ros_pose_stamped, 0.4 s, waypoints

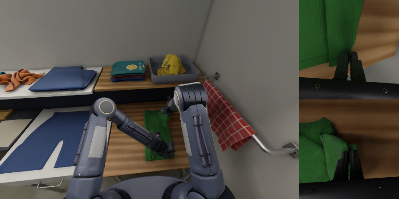R 619 -198 861, 50 -4 -87, 5 -100 8, 3. L 313 -180 802, 0 -59 -81, 0 -81 59, 5. Base. Head -5 43. Camera 56 -7 1553, 72 -6 -69, -8 -100 0
right_pose: {position: {x: 0.6191, y: -0.1979, z: 0.8614}, orientation: {x: 0.965, y: 0.033, z: 0.257, w: 0.030}}
right_gripper: {position: 0.0028}
left_pose: {position: {x: 0.3133, y: -0.1801, z: 0.8023}, orientation: {x: 0.951, y: -0.001, z: 0.000, w: 0.308}}
left_gripper: {position: 0.0045}
base: {forward: 0.0000, left: 0.0000, turn_left: 0.000}
head: {pan: -0.082, tilt: 0.758}

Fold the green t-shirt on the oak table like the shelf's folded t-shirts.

right_pose: {position: {x: 0.6191, y: -0.1884, z: 0.8535}, orientation: {x: 0.964, y: 0.065, z: 0.255, w: 0.035}}
right_gripper: {position: 0.0005}
left_pose: {position: {x: 0.3136, y: -0.1742, z: 0.8019}, orientation: {x: 0.951, y: -0.001, z: 0.000, w: 0.310}}
left_gripper: {position: 0.0064}
base: {forward: 0.0000, left: -0.0001, turn_left: 0.000}
head: {pan: -0.080, tilt: 0.759}
